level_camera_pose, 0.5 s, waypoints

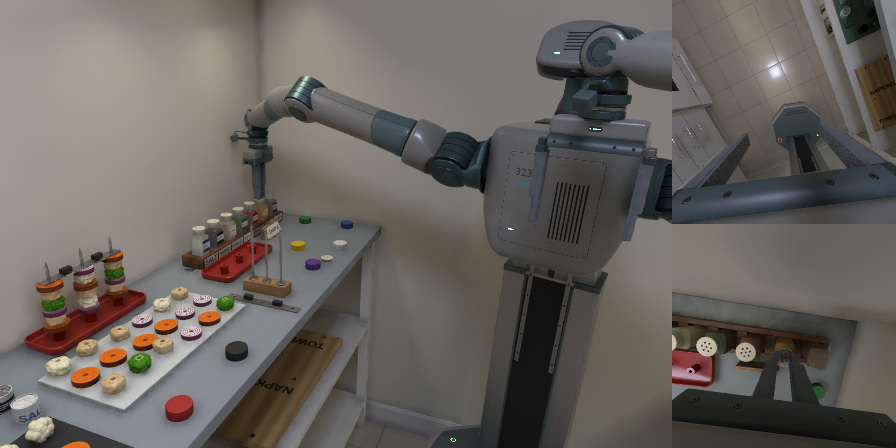R -259 442 1585, 0 100 1, 35 -1 94, 20. L 399 234 716, 0 100 0, -80 0 60, 128. Base. Camera 563, 1 32 95, 100 -2 0
R435610646500600501535499594020 L600559429500600500420500560128 B500500500

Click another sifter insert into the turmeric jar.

R446609638500600500535500594020 L599558430500600500420500560128
